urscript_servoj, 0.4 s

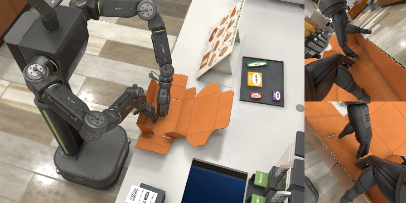R joints 81 27 -112 105 55 -62 78, 446 -45 924, -32 -8 -94, 92 22 -33, 81, tips 13 -11 103, 18 88 105, 3 90 105, -11 90 102, -24 88 86. L joints 97 15 -146 84 12 17 76, 504 37 912, 0 -3 -100, -13 99 -3, 81, tips 13 11 103, 18 -89 104, 3 -90 105, -11 -90 102, -24 -88 86. Torso joints 839. Base. Camera 789 -849 2323, -20 53 -83, 95 30 -3
servoj([1.4111, 0.4694, -1.9525, 1.8311, 0.9641, -1.0870, 1.3540]) # right
rq_move(0) # right
set_thumb([0.013, -0.011, 0.103]) # right
set_index([0.018, 0.088, 0.105]) # right
set_middle([0.003, 0.090, 0.105]) # right
set_ring([-0.011, 0.090, 0.102]) # right
set_little([-0.024, 0.088, 0.086]) # right
servoj([1.6932, 0.2674, -2.5564, 1.4616, 0.2083, 0.2903, 1.3275]) # left
rq_move(0) # left
set_thumb([0.013, 0.011, 0.103]) # left
set_index([0.018, -0.089, 0.104]) # left
set_middle([0.003, -0.090, 0.105]) # left
set_ring([-0.011, -0.090, 0.102]) # left
set_little([-0.024, -0.088, 0.086]) # left
set_torso([0.839])
set_base([0.000, 0.000, 0.0000])

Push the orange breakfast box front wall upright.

servoj([1.3935, 0.4541, -1.9585, 1.7610, 0.9798, -1.0311, 1.2523]) # right
rq_move(1) # right
set_thumb([0.012, -0.010, 0.103]) # right
set_index([0.018, 0.089, 0.105]) # right
set_little([-0.024, 0.089, 0.085]) # right
servoj([1.6911, 0.2653, -2.5569, 1.4551, 0.2086, 0.2947, 1.3285]) # left
set_thumb([0.013, 0.010, 0.103]) # left
set_middle([0.003, -0.089, 0.105]) # left
set_base([0.000, 0.000, -0.0001])
